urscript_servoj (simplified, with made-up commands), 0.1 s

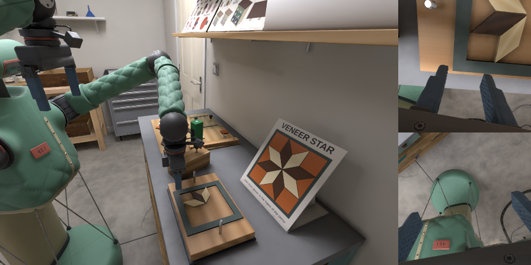R joints 137 55 -86 126 -43 105 -101, 428 -205 410, 0 0 -100, 0 -100 0, 110. L joints 115 12 -109 98 113 -74 92, 699 -153 100, 1 0 -100, 23 -97 0, 41. Torso joints 523. Camera 783 -668 553, -2 89 -45, 100 2 0
right: servoj([2.3837, 0.9518, -1.5047, 2.2019, -0.7427, 1.8408, -1.7574])
right: rq_move(0)
left: servoj([2.0115, 0.2093, -1.8971, 1.7110, 1.9666, -1.2985, 1.6139])
left: rq_move(160)
set_torso([0.523])

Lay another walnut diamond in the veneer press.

right: servoj([2.3823, 0.9538, -1.5053, 2.2019, -0.7442, 1.8415, -1.7594])
left: servoj([2.0315, 0.2861, -1.8909, 1.8499, 1.9485, -1.2918, 1.5793])
